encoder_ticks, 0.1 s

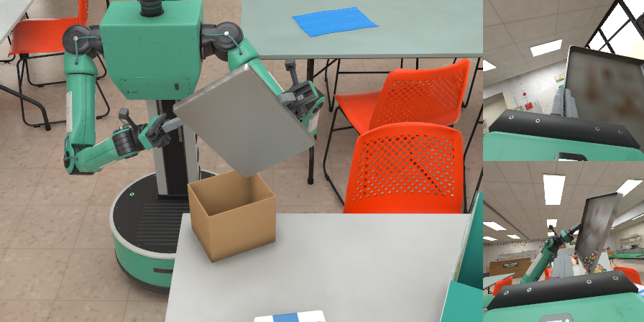R joints 38 1 -37 100 -72 24 -66, 583 155 344, 20 84 50, 97 -25 3, 0. L joints 49 36 1 93 -99 29 -67, 745 417 504, 81 -36 46, -7 -84 -54, 3. Torso joints 512. Camera 2031 394 1275, -80 -5 -59, -4 100 -3
2485,2056,1629,3182,1230,2325,1298,0,2603,2455,2058,3101,924,2384,1281,3,512

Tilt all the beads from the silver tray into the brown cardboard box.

2540,2098,1508,3189,1117,2131,1501,0,2537,2437,2102,3187,874,2306,1273,0,513
